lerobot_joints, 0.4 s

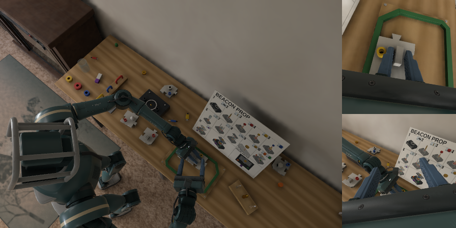R joints 46 52 -12 110 -84 66 -35, 512 -209 336, 56 77 -31, 82 -47 32, 76. L joints 81 2 -103 61 -85 24 -9, 588 -160 40, 34 -68 -65, -90 -44 0, 22. Torso joints 356. Base. Camera 354 -362 1324, 16 36 -92, 91 -43 -1
{"right_j1.pos": 46.4, "right_j2.pos": 52.2, "right_j3.pos": -11.7, "right_j4.pos": 110.0, "right_j5.pos": -84.1, "right_j6.pos": 65.7, "right_j7.pos": -35.4, "right_grip.pos": 69, "left_j1.pos": 80.9, "left_j2.pos": 2.3, "left_j3.pos": -103.0, "left_j4.pos": 60.9, "left_j5.pos": -84.6, "left_j6.pos": 24.4, "left_j7.pos": -9.2, "left_grip.pos": 20, "t1.pos": 355.8, "forward.pos": 0.0, "left.pos": 0.0, "turn_left.pos": 0.0}

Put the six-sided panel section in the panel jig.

{"right_j1.pos": 46.4, "right_j2.pos": 52.2, "right_j3.pos": -11.7, "right_j4.pos": 110.0, "right_j5.pos": -84.1, "right_j6.pos": 65.7, "right_j7.pos": -35.4, "right_grip.pos": 69, "left_j1.pos": 91.1, "left_j2.pos": 6.1, "left_j3.pos": -106.8, "left_j4.pos": 75.0, "left_j5.pos": -93.0, "left_j6.pos": 24.8, "left_j7.pos": 9.9, "left_grip.pos": 61, "t1.pos": 355.8, "forward.pos": -0.1, "left.pos": -0.1, "turn_left.pos": 0.0}
